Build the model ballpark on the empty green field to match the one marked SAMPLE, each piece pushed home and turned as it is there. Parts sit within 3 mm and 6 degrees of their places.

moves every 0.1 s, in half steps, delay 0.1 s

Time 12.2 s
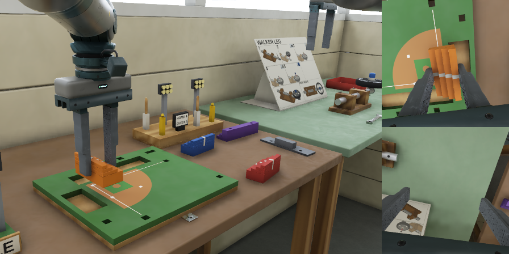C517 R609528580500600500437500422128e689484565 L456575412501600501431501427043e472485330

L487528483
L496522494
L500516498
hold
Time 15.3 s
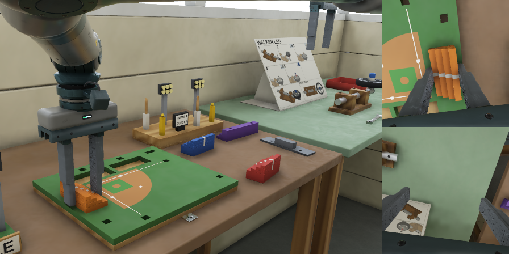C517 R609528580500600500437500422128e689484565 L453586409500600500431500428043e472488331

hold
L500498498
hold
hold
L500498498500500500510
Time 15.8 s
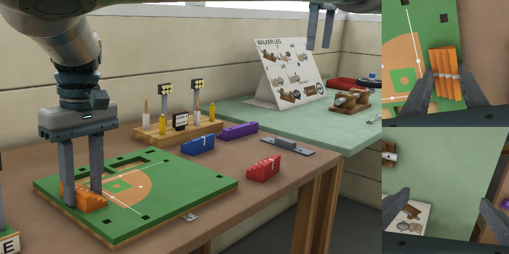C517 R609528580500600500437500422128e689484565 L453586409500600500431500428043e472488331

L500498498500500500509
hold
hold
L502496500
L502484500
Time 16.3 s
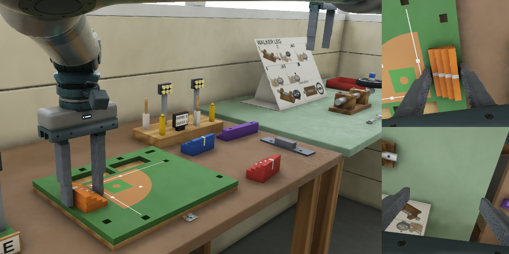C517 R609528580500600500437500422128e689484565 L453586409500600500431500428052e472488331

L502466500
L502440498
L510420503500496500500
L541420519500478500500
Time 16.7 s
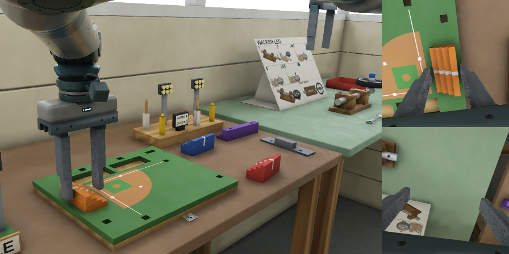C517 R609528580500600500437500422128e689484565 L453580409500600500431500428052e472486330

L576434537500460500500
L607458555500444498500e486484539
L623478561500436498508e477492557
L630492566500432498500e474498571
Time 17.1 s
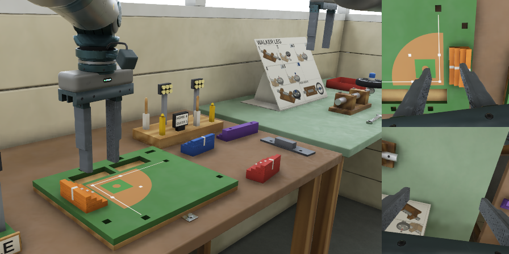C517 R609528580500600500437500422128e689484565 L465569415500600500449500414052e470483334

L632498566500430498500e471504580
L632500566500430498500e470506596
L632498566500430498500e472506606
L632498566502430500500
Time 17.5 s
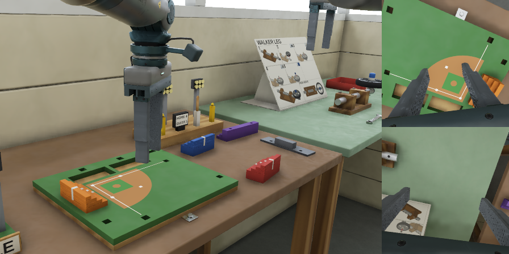C517 R609528580500600500437500422128e689484565 L487569427500600500486500401060e466483349

L632498566502430500500
L632498566502430498500
L632498566502430498500e493520650
L632500564500430498500
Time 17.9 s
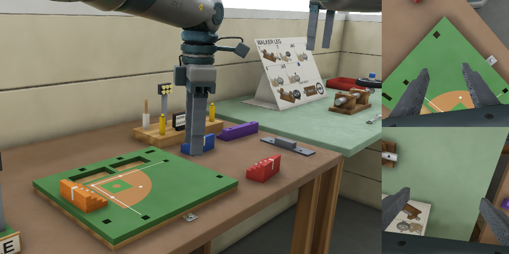C517 R609528580500600500437500422128e689484565 L508569438499600500526500403060e463487372

L632500564500430498500
L632502564500430498500
L626508564502432498500
L613522555502440498500e544544641
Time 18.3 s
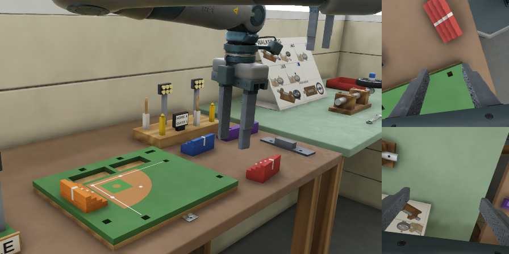C517 R609528581500600500437500422128e689485565 L530569449499600500562500421060e466492400

L592536544502452498500
L558542528502468498500
L531538514
L512526503
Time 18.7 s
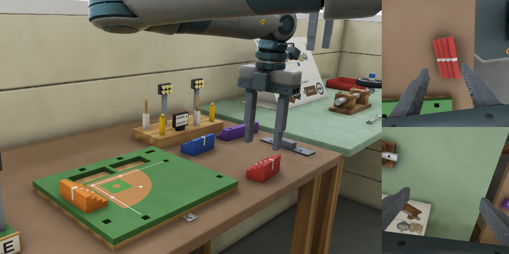C517 R609528581500600500437500422128e689484565 L545575457500600500580500440060e472500414

L504512498500498500500
hold
hold
hold
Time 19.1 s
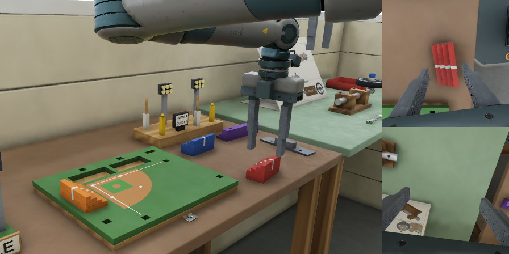C517 R609528580500600500437500422128e689484565 L545577457500600500581500442060e473501415

L500498498
hold
hold
L498498496
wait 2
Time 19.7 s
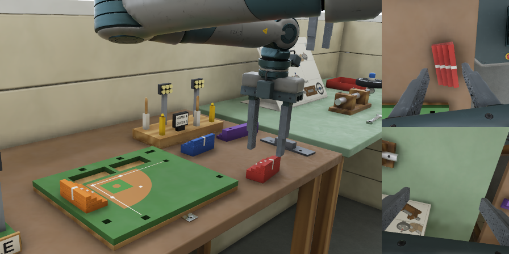C517 R609528580500600500437500422128e689484565 L545577457500600500581500442060e472501415

hold
L500500498
L502504498
L502512498
L502524498
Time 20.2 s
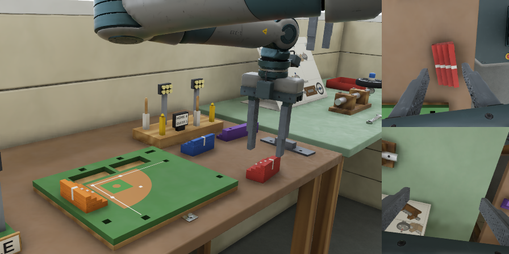C517 R609528580500600500437500422128e689484565 L545578457500600500581500442060e473502415

L502536500
L500544500
L500546498
L500536498
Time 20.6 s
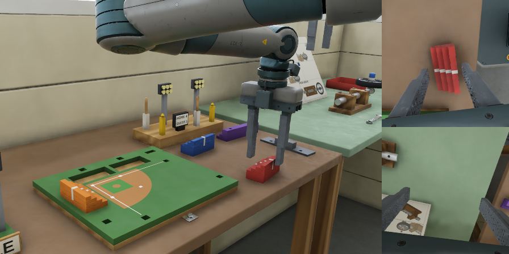C517 R609528580500600500437500422128e689484565 L545585457500600500581500442060e473507414

L500526496
hold
hold
hold
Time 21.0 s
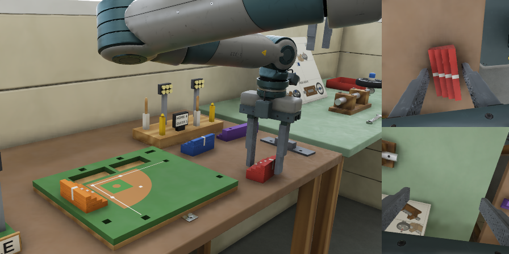C517 R609528580500600500437500422128e689484565 L545588457500600500581500442060e474509413

hold
L500498498502500500460
L500498498502500500460
L500498498500500500460
L500500498500500500490
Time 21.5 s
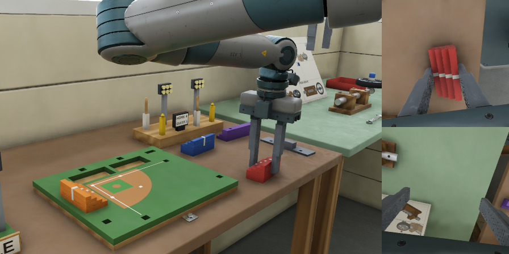C517 R609528580500600500437500422128e689484565 L545588457500600500581500442043e474509413

L500500498500500500490
L500498498500500500490
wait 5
L500486498
L498470498502498500500
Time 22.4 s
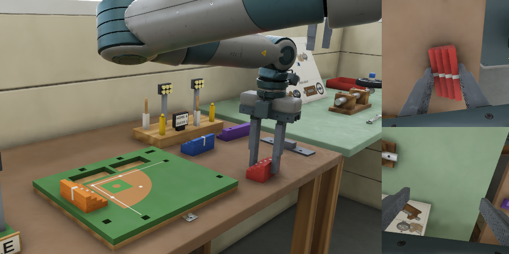C517 R609528580500600500437500422128e689484565 L545588457500600500581500442043e474509413

L484446495502486500500
L467432490500470500500e478450471
L441428484500446500500e469444444
L419438479500426500500e465452418
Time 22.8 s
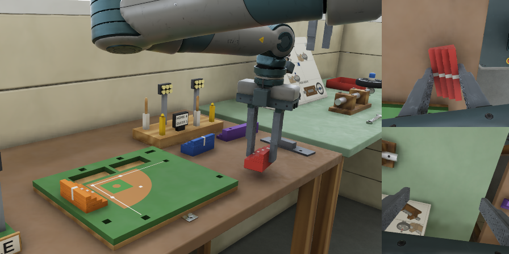C517 R609528581500600500437500422128e689484565 L541578456500600501589500454043e471502409

L403456474500412500500e466470398
L397474474500406500500e470482392
L395486474500404500500e478490395
L393494476500404500500e484492399
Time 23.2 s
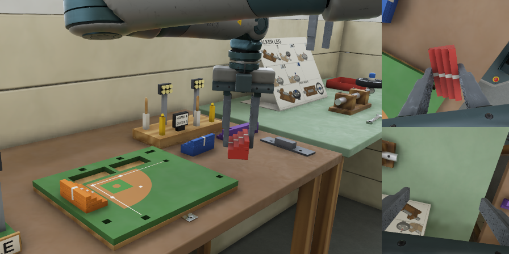C517 R609528580500600500437500422128e689484565 L524573453500600501600500505043e465498391

L395496474500406500500
L395498474500406500500
L395498474500406500500
L395500476500406502500
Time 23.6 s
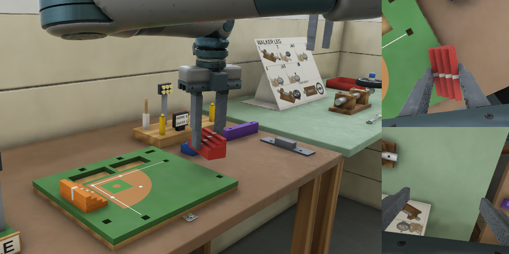C517 R609528580500600500437500422128e689484565 L507572449501600500583499556043e464497375

L393500476500404502500
L395500474500404502500e502492436
L393498474500404500500
L395498474500406500500
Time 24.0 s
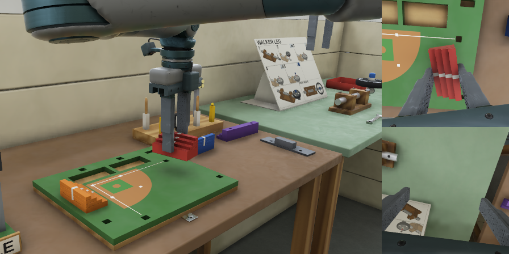C517 R609528580500600500437500422128e689484565 L489573445500600500540499592043e464497364

L395498476500406500500
L395498476500406502500
L395498476500406502500
L395498474500406502500
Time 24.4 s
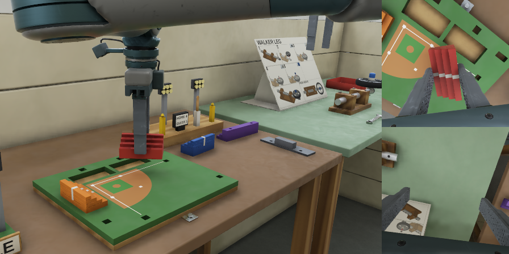C517 R609528580500600500437500422128e689485565 L471573441501600500486500599043e465497357

L397504474500406500500e503498482
L401508476500410500500e503500486
L417518479500426502500e502506494
L439524484500444502500e502512498
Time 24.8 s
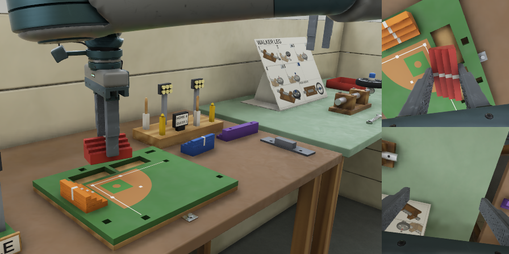C517 R609528580500600500437500422128e689484565 L455574438501600500439500579043e466497353

L465528490500468502500e500510506
L484526495500484502500e500510508
L496522498
L500514498
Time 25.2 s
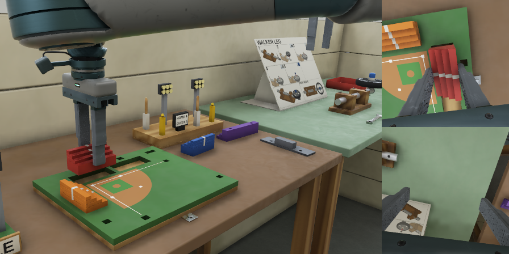C517 R609528580500600500437500422128e689484565 L450579437500600500428500569043e466499354

L502508498
hold
hold
hold
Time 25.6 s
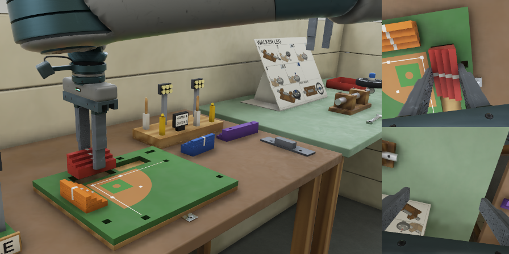C517 R609528580500600500437500422128e689484565 L450580437500600500428500570043e466499354

hold
hold
hold
hold
L502498500
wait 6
L500500496
L498504496
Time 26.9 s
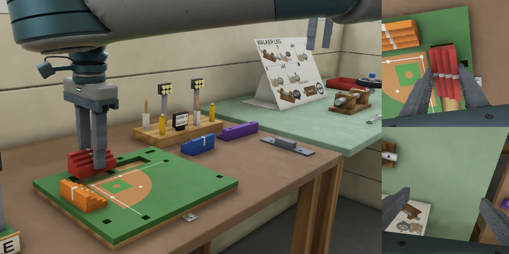C517 R609528580500600500437500422128e689484565 L450580437500600500428500570043e466499354

L498510496
L500512498
L500514498
L500512498
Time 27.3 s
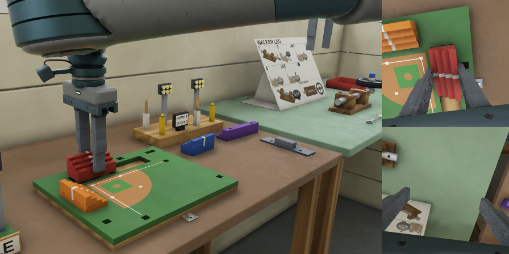C517 R609528580500600500437500422128e689484565 L450582437500600500428500570043e466500354

L500512498
L502512498
L502514498
L502514498
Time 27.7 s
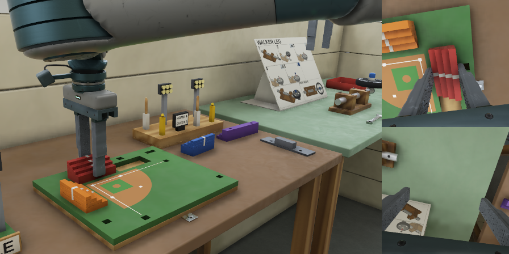C517 R609528580500600500437500422128e689484565 L450585437500600500428500570043e466501354

L500514498
L500512498
L500514498
L500498498
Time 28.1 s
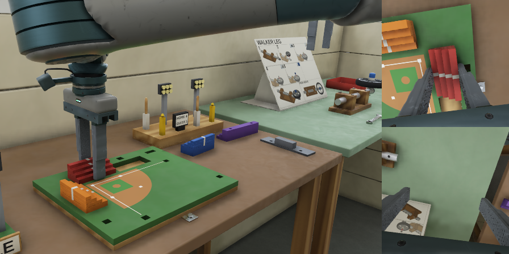C517 R609528580500600500437500422128e689484565 L450586437500600500428500569043e466502355

hold
hold
hold
hold
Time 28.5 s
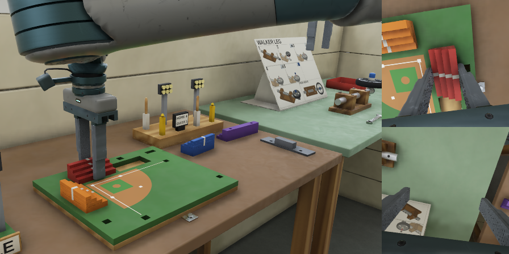C517 R609528580500600500437500422128e689484565 L450586437500600500428500570043e466502354

hold
L502500498500500500510
L502500498500500500509
hold
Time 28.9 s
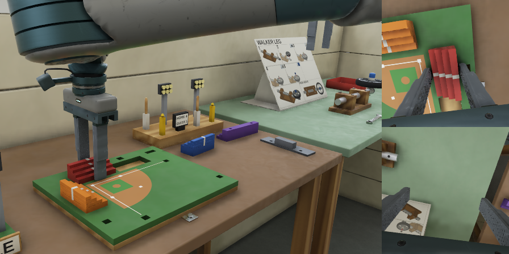C517 R609528580500600500437500422128e689484565 L450586437500600500428500570052e466502354

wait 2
L500488498
L500474498
L500448498
L502426498500502500500
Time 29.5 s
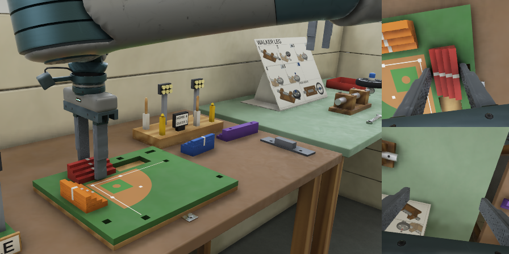C517 R609528580500600500437500422128e689484565 L450584437500600500428500570052e466501354

L511414509500516500500
L525416522500538500500
L542438539500560500500
L551460549500578500508
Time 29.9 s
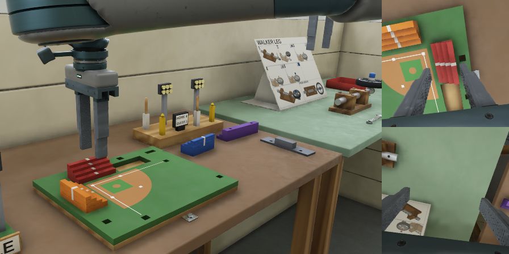C517 R609528580500600500437500422128e689484565 L452571439500600500437499578052e465495355

L559482556500588500500e491488556
L561490558500592500500
L561496558500592500500
L561498558500592500500
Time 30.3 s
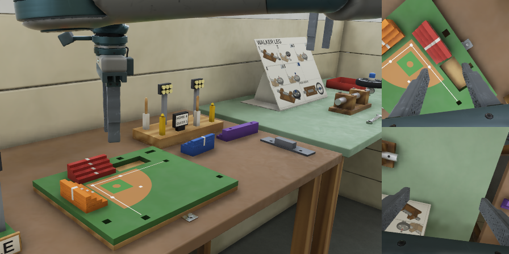C517 R609528580500600500437500422128e689485565 L462567448500600500482500598060e464494364

L561498558500594500500
L563498558500594500500
L561498558500594500500
L561498558500592500500
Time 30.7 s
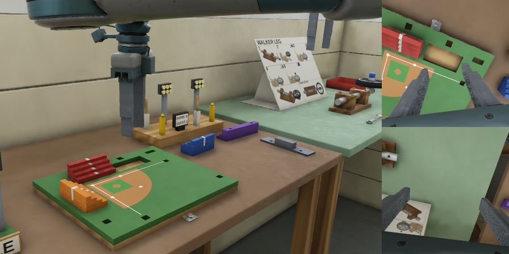C517 R609528580500600500437500422128e689485565 L472567458500600500536500593060e463494375

L561498558500592498500
L563498558500592498500e506496572
L561500558500592498500
L561500558502594500500
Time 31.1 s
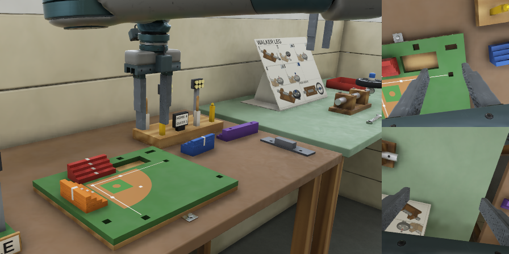C517 R609528580500600500437500422128e689484565 L482567468500600500578500562060e464494387

L561498558502594500500
L561498558502594500500
L561498558502592500500
L561500558500592500500
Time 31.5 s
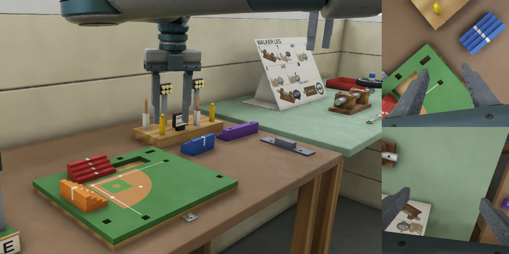C517 R609528580500600500437500422128e689484565 L492567478500600500599500512060e466494399

L561506558500592500500
L561514556500592500500
L555528551502584500500
L549542545502574500500e525520558
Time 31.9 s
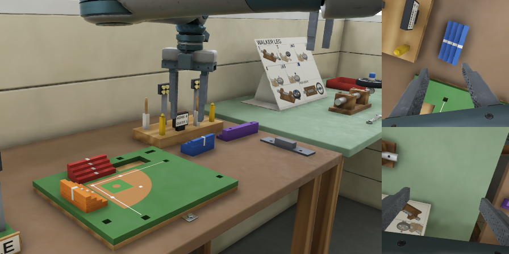C517 R609528581500600500437500422128e689484565 L502569488500600500592500460060e470495411

L534546530502552500500e520522541
L521544517500532500500e514522527
L508530504e507520510
Le504508506
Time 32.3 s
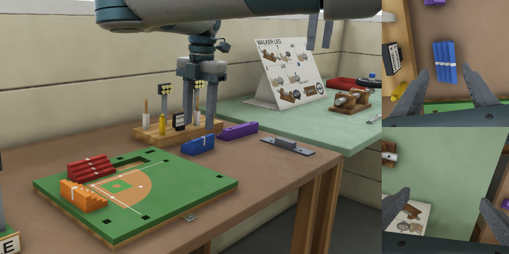C517 R609528581500600500437500422128e689484565 L507576494500600500576500435060e473498417

hold
hold
hold
hold
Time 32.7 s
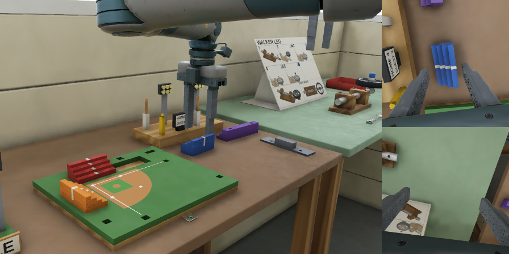C517 R609528580500600500437500422128e689484565 L508577494500600500576500435060e473498417

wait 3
L500498496
hold
hold
L500504498
L498512498
L500524498
L500536498
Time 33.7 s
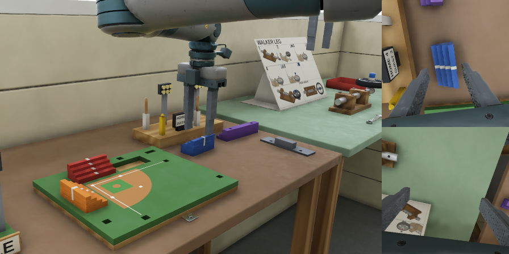C517 R609528580500600500437500422128e689484565 L507579494500600500576500435060e473499417

L500542498
L500544498
L500536498
L500526498
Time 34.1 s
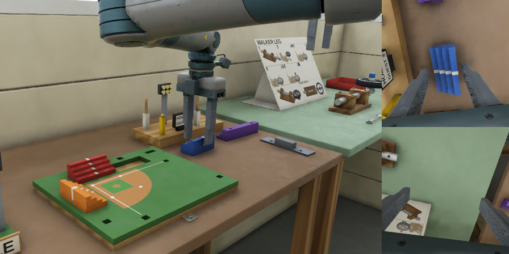C517 R609528580500600500437500422128e689484565 L507586494500600500576500435060e474504417

hold
hold
hold
L500498498502500500460
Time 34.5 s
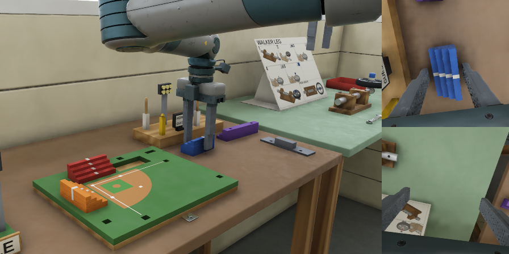C517 R609528580500600500437500422128e689484565 L507588494500600500576500435060e474505417

L500498498502500500460
L500498496500500500460
L500498496500500498490
L500498498500500500490
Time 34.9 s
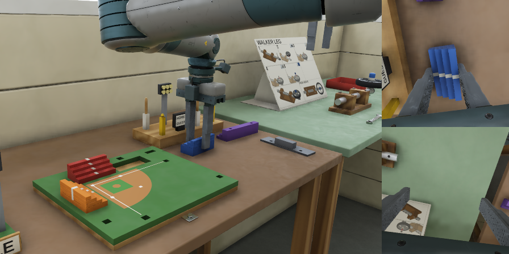C517 R609528580500600500437500422128e689484565 L507588494500600500576500435043e474505417

L500498498500500500490
hold
hold
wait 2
L502486498
